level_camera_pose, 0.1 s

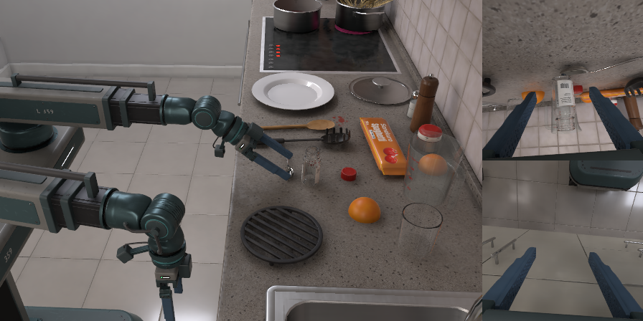R -143 826 671, 0 100 -1, 5 1 100, 80. L 106 723 1021, 82 56 -12, 15 -1 99, 80. Camera 1059, -1 57 82, 100 1 0
R464707418500600499505501600080 L527681505582556488515499599080

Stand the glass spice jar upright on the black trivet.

L528681505582557488515499599080
